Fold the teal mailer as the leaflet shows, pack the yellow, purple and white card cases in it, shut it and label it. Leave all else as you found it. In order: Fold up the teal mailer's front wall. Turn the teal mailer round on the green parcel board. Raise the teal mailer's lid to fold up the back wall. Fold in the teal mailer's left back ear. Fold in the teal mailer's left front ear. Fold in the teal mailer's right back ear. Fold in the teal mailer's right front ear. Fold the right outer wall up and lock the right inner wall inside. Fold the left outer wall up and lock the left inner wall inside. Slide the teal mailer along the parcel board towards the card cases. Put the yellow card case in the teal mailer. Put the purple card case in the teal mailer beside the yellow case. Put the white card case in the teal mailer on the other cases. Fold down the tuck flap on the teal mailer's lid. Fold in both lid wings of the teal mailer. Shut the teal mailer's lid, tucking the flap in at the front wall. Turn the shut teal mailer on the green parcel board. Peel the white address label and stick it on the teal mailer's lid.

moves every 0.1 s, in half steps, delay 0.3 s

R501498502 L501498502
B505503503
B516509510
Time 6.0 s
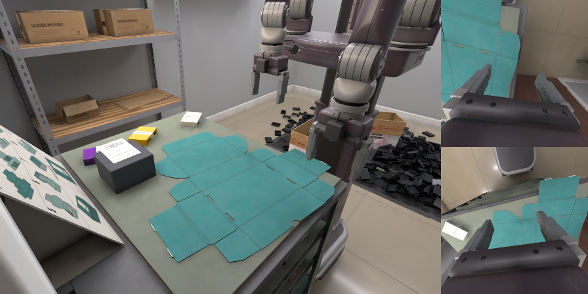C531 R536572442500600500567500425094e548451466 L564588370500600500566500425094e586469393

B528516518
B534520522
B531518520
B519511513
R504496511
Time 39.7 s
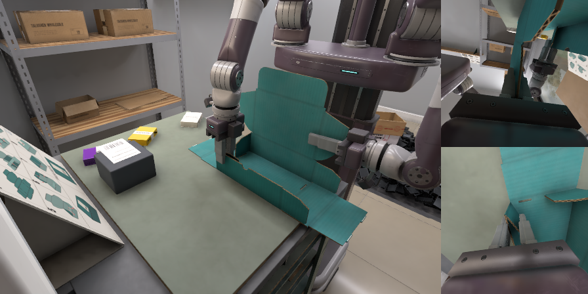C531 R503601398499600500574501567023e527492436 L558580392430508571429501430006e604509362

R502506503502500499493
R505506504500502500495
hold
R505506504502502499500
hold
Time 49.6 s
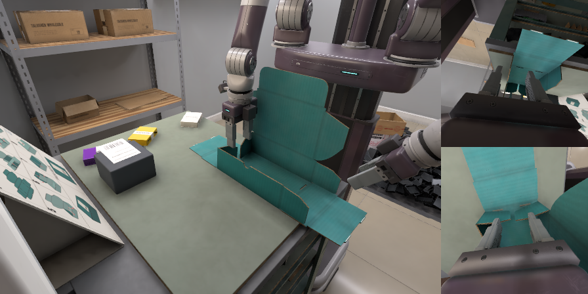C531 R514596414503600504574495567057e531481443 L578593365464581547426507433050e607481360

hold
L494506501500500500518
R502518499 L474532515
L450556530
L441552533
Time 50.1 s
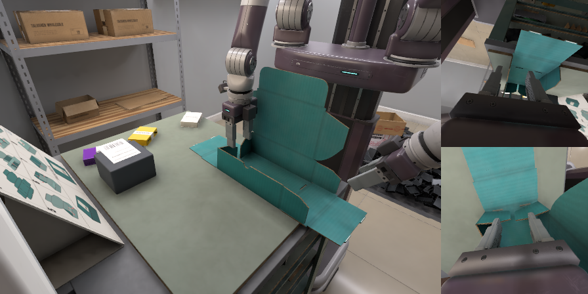C531 R514596414503600504574495567057e531481443 L578593365464581547426507433050e607482360

R500520500 L441534526499500498500
L440516499494502494500
L436506476489502488500
L438502475474502473500
L442502491460504461500
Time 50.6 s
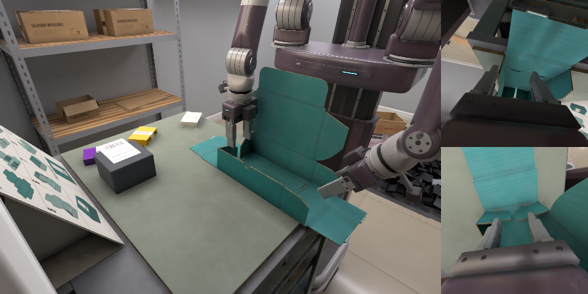C531 R514596414503600503574496567056e531481443 L566604371466581547426507434068e597490361

L441502513458506454500
L439502530468506456500
L445504545480504465500
L456506557491502475500
L475504562497500486500
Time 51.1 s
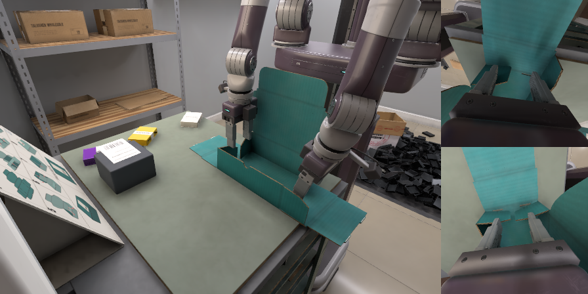C531 R514596414503600503574496567056e531481443 L552604369491596526425511434068e578486375

L492502559
L504500544
L508500527
L508500514
hold
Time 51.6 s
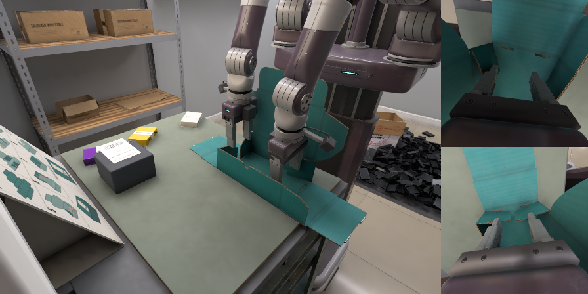C531 R514596414503600503574496567056e531481443 L543605385511598516427519435068e565487390

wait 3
L500500500
L496492489
L493480474
L490460453
L491444439497500504500
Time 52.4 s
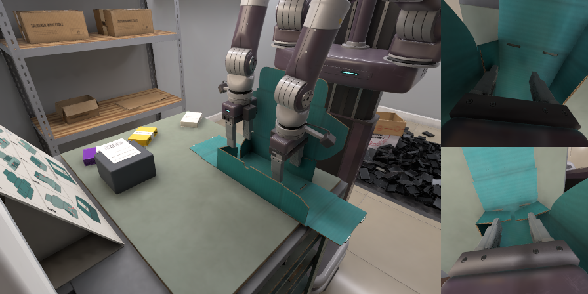C531 R514596414503600504574495568057e531481443 L544605388510598516427518434067e564486392

L491440443482500512500
L490448450469500518500
L487472427476500514500
L484494394
L486506377
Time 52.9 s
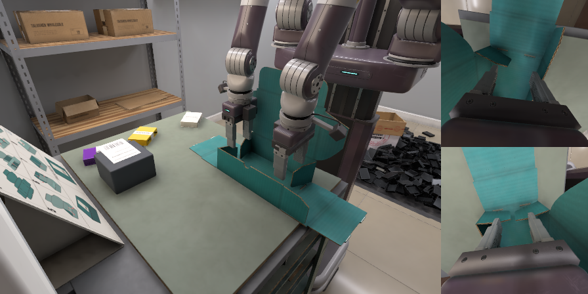C531 R514596414503600503574496568056e531481443 L542595378508599513426515434068e570478389

L487512383
L479520406
L474524432
L479518463
L490508487
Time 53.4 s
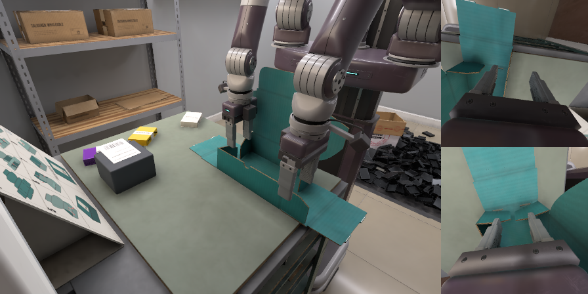C531 R514596414503600503574496568056e531481443 L539591351500600501426500433068e574482380

hold
hold
L497536490500500500512
L500566488
L519556514
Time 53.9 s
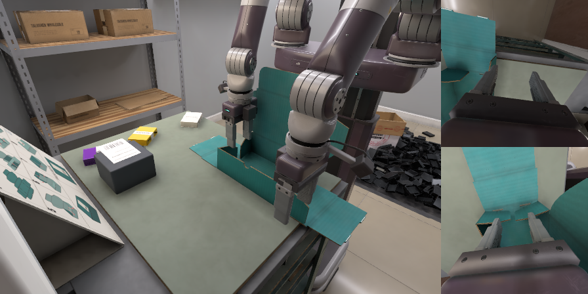C531 R514596414503600503574496568056e531481443 L535594342500600500426500433068e573490376

L534526548
L526504570
L511498581
L485496580
L462496572
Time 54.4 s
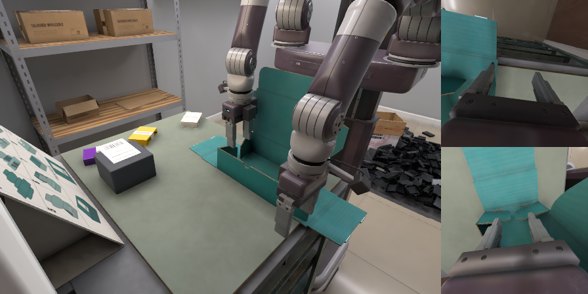C531 R514596414503600504574496568056e531481443 L538604343500600500426500433080e573494375

L442494553
L433492533
L451494516
hold
hold
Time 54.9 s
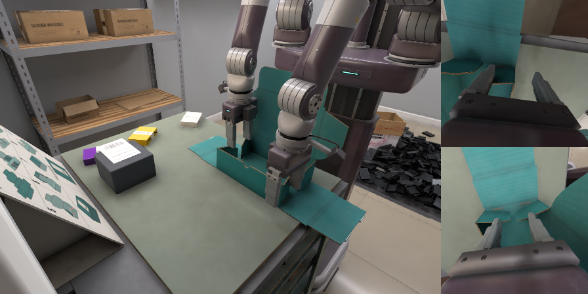C531 R514596414503600503574496568057e531481443 L535603364500600500426500433080e567488385

hold
hold
L498502501500498500460
L501504502500498500460
L502504503500500500460
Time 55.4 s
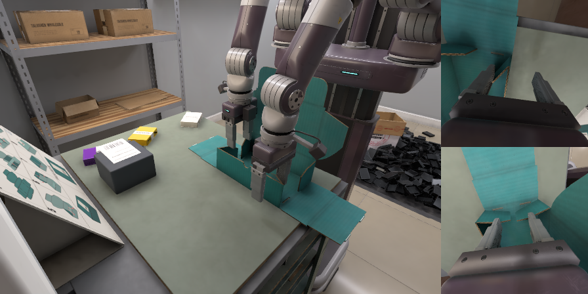C531 R514596414503600503573496568057e531481443 L529602366500600500426500433080e565490387

L501502502500500500460
L502502503
L500502500500500500500
hold
hold
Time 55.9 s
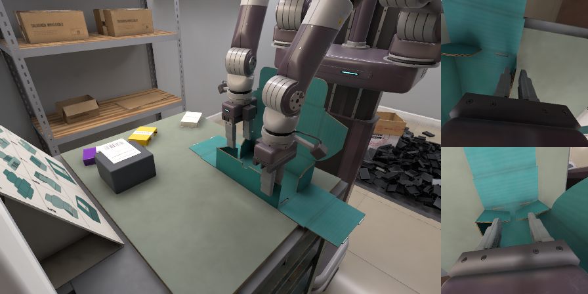C531 R514596413503600503574496568057e531481443 L530603367500600500426500433010e565490388

hold
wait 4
R504520507503496496500 L506502503500494500500
R505520509504492495500 L513502507500490500500
R506520510504492495500 L517502509500488500500
R509520511504492495500 L517502509500490500500
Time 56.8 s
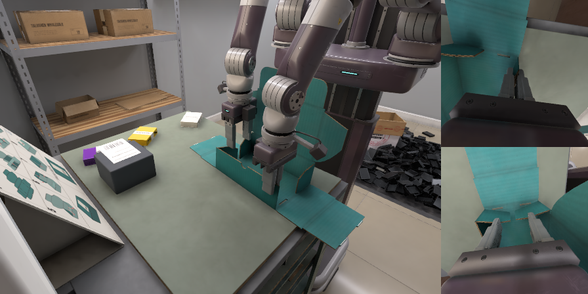C531 R514596413503600503573496568057e531481443 L530603367500600500425500434009e565490388

R509520511506492494500 L517502509500490500500
R510520513506494494500 L515502510500490500500
R509520511 L511502508
hold
hold
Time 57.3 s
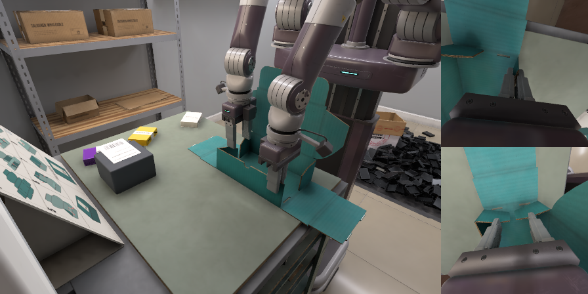C531 R514596414504600505569494572058e531481442 L533603368500600500429500429009e566487388

hold
L503502505500498500540
L504498507500500500540
L509482504500502500529
L520464495501502502500
L538450486506500506500
